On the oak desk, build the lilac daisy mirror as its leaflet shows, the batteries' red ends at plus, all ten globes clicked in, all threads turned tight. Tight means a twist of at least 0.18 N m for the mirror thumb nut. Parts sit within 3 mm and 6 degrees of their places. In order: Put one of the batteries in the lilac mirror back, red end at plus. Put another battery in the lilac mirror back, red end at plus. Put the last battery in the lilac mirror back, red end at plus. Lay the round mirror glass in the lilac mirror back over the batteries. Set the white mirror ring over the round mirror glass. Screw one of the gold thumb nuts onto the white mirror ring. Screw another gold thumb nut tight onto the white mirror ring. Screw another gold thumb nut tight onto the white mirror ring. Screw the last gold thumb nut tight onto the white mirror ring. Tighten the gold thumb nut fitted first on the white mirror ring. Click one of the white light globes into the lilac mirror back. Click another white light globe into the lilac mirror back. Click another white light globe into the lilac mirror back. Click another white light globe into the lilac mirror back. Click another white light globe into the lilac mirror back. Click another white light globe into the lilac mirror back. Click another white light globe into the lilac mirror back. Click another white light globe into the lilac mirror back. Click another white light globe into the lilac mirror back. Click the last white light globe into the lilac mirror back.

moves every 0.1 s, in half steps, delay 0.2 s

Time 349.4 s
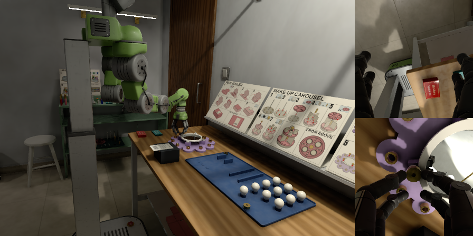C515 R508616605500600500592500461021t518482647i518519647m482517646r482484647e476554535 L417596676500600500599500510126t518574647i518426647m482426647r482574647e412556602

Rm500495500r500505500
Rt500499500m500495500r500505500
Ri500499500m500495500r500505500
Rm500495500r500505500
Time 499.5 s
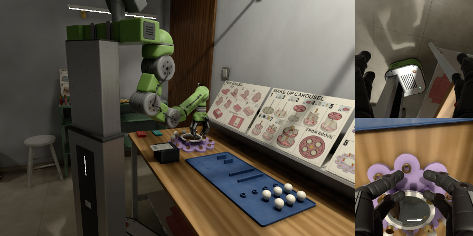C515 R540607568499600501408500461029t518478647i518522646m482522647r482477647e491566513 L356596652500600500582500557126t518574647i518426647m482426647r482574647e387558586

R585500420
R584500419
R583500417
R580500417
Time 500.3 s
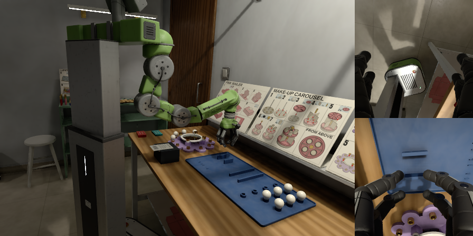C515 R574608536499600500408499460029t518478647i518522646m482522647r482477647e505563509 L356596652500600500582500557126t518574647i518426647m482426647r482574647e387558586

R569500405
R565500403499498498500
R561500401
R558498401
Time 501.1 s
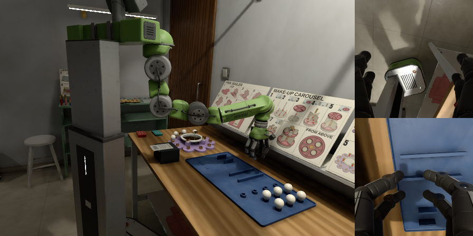C515 R601608497499600500409499459028t518478647i518522646m482522647r482477647e526556498 L356596652500600500582500557126t518574647i518426647m482426647r482574647e387558586

R554502399
R553506397
R549516403498498497500
R541538421
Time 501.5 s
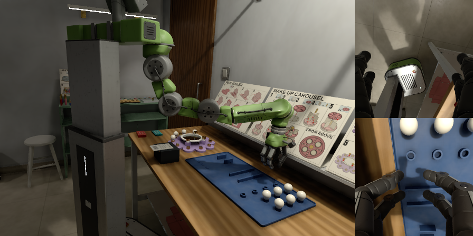C515 R613608477499600501409499458028t518478647i518522646m482522647r482477647e538550489 L356596652500600500582500557126t518574647i518426647m482426647r482574647e387558586

R529556443
R517558470
R507546490
R501528502
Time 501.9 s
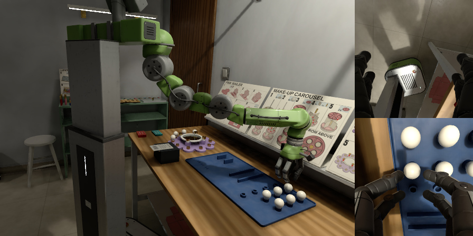C515 R621615460499600500410499457028t518478647i518522646m482522647r482477647e548543480 L357596652500600500582500557126t518574647i518426647m482426647r482574647e387558586

R498512501
R498502501
hold
hold
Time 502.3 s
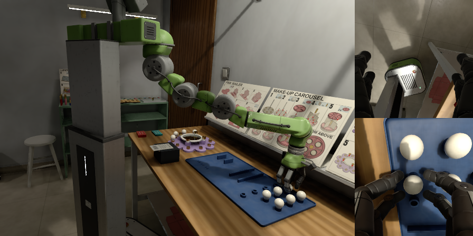C515 R622622459500600500410500457028t518478647i518522646m482522647r482477647e550544479 L357596652500600500582500557126t518574647i518426647m482426647r482574647e387558586

hold
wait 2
R494498502
hold
hold
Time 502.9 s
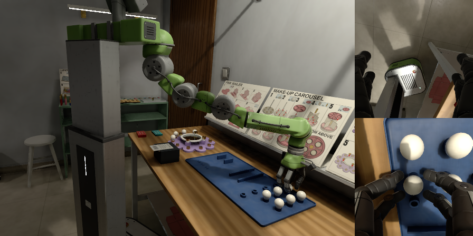C515 R623622459500600500410500457028t518478647i518522646m482522647r482477647e549544479 L357596652500600500582500557126t518574647i518426647m482426647r482574647e387558586

R498496501
hold
hold
hold
R500498500t500503500i500498500m500497500r500503500
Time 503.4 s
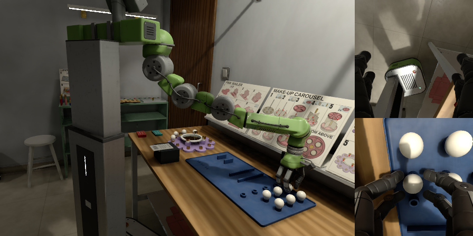C515 R622622459500600500410500457028t518478647i518522646m482522647r482477647e549545479 L357596652500600500582500557126t518574647i518426647m482426647r482574647e387558586

Rt500505500i500495500m500495500r500505500
R498498501t500505500m500495500
Rt500505500i500495500m500495500r500505500
Rt500505500i500495500m500495500r500505500
Rt500505500i500495500m500495500r500505500
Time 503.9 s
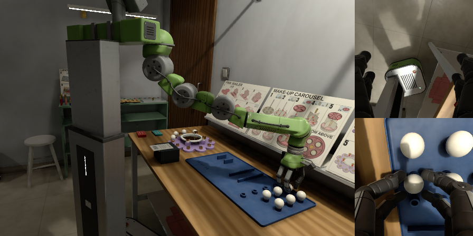C515 R622622459500600500410500457020t518482647i518519646m482519647r482481647e549545479 L357596652500600500582500557126t518574647i518426647m482426647r482574647e387558586

Rt500505500i500495500m500495500r500505500
Rt500505500i500495500m500495500r500505500
Rt500500499i500495500m500499500r500505500
Rt500499500i500495500r500506500
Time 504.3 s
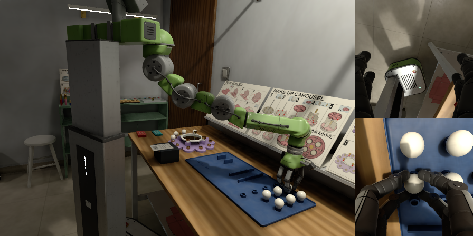C515 R622622459500600500410500457009t518488647i518513647m482513647r482487647e549545479 L357596652500600500582500557126t518574647i518426647m482426647r482574647e387558586

Ri500494499r500506499
Ri500493499m500500499r500507499
Rt500504498i500493497m500493497r500507497
Rt500509496i500486493m500486494r500514493
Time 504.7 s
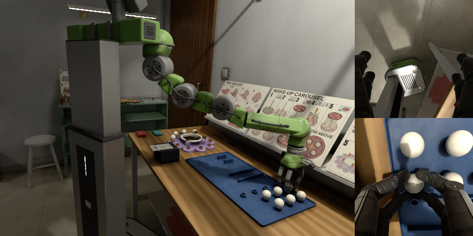C515 R622622459500600500410500457007t518488647i518510647m482513647r482490648e549545479 L357596652500600500582500557126t518574647i518426647m482426647r482574647e387558586

Rt500514494i500479489m500479491r500522489
Ri500479489m500480491r500523488
R499496498
R499480498i500479489
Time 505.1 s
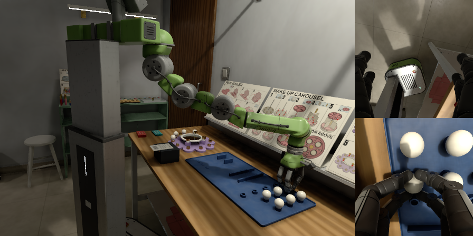C515 R622622459500600500410500457001t519492645i518509647m482510646r482490648e549545479 L357596652500600500582500557126t518574647i518426647m482426647r482574647e387558586

R498458501
R493430510
R486412525
R476416551501502502500
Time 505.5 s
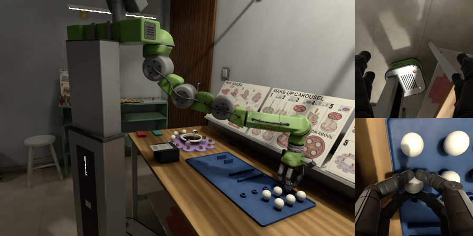C515 R622619459500600500410500457000t519493645i518509647m482510646r482490648e548544480 L357596652500600500582500557126t518574647i518426647m482426647r482574647e387558586

R465434577
R458458594
R456476601
R453492603500502503500
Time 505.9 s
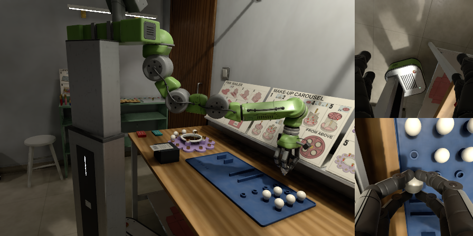C515 R618603469501600500409501458000t520494645i518509647m482509646r482490648e543545485 L356596652500600500582500557126t518574647i518426647m482426647r482574647e387558586

R454498605
R454500605
R454498605
R454500605501502502500
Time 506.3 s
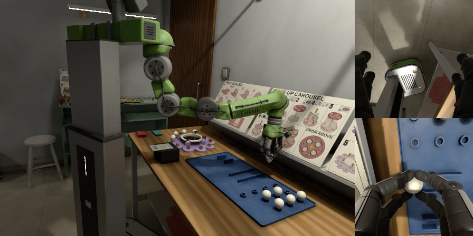C515 R609600490501600499409500458000t520494645i518509647m482509646r482490648e533550495 L357596652500600500582500557126t518574647i518426647m482426647r482574647e387558586

R454500605
R454500605
R454498605
R454500605
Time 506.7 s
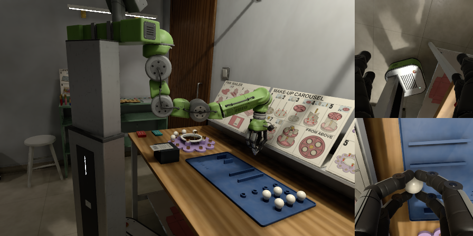C515 R600600511501600499409500459000t520494645i518509647m482509646r482490648e525554504 L356596652500600500582500557126t518574647i518426647m482426647r482574647e387558586

R456500604501502502500
R454500602
R454500602
R454500602
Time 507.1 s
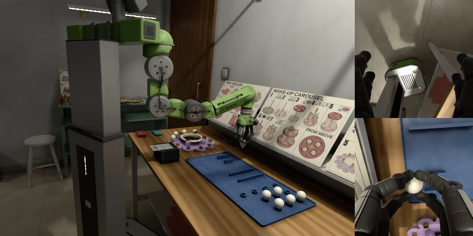C515 R591600533500600499408500460000t520494645i518509647m482509646r482490648e519556512 L356596652500600500582500557126t518574647i518426647m482426647r482574647e387558586

R456498604
R457498603503502500500
R456498601
R456498601
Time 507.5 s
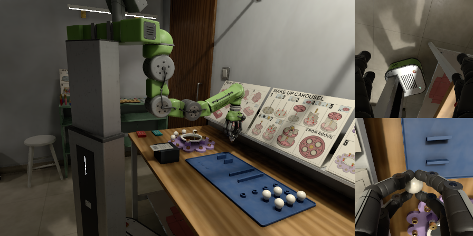C515 R582600555500600499408500460000t520494645i518509647m482509646r482490648e516557520 L356596652500600500582500557126t518574647i518426647m482426647r482574647e387558586

R454498602
R454498602
R456498601
R457498603502502499500
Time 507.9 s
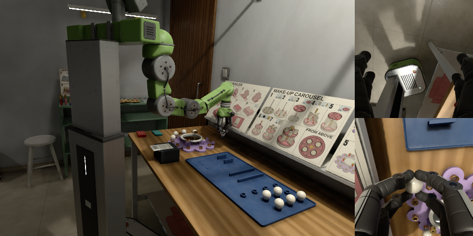C515 R573600576500600499408500461000t520494645i518509647m482509646r482490648e515557529 L356596652500600500582500557126t518574647i518426647m482426647r482574647e387558586

R456500601
R456500598
R458504597
R462510592
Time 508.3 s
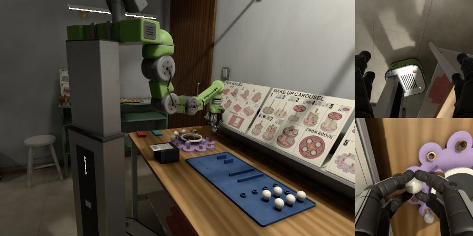C515 R563600598500600499408500462000t520494645i518509647m482509646r482490648e515555541 L356596652500600500582500557126t518574647i518426647m482426647r482574647e387558586

R466518581503502500500
R475524556
R486528531
R494520509
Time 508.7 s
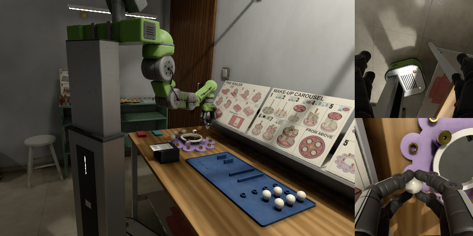C515 R555603617500600499407500462000t520494645i518509647m482509646r482490648e514551553 L356596652500600500582500557126t518574647i518426647m482426647r482574647e387558586

R500510500
hold
hold
hold
